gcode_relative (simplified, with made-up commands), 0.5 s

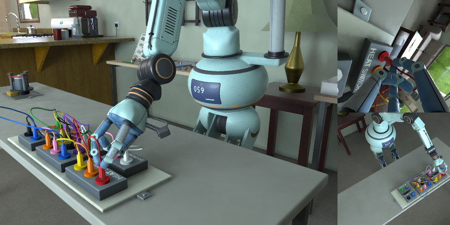R 671 217 788, 72 10 -68, 69 -5 72, 14, tips 0 28 102, 10 -1 144, -7 3 142. Base. Camera 977 730 1068, -67 -68 -28, -71 70 -1

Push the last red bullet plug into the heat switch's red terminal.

G91 G1 X-1.3 Y-1.6 Z-4.3 A0.0 B0.0 C0.0 S16.0
